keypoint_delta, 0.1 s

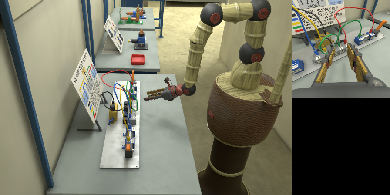R 38 879 1376, -80 46 39, 44 -1 90, 42. Base. Camera 1880, 1 54 84, 100 -3 0

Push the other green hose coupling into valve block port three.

R527444502501529465531528523 B500500500
